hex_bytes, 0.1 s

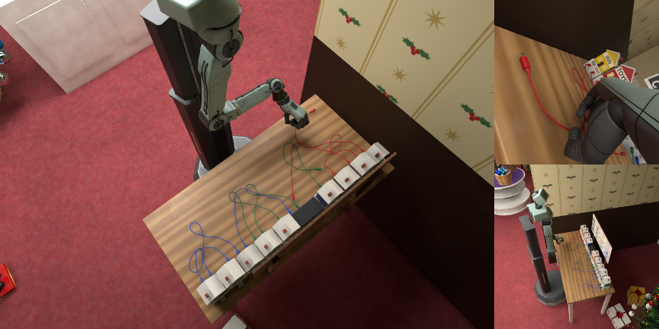R 195 1442 806, -1 94 -33, 91 -12 -39, 11, tips 22 35 129, 23 78 131, 8 53 90, -13 48 80. Base. Camera 1485, -4 92 38, 100 4 0

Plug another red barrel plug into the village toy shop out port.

8898137D085290E8FBEA18008008008008008008008007F2800800800800800800
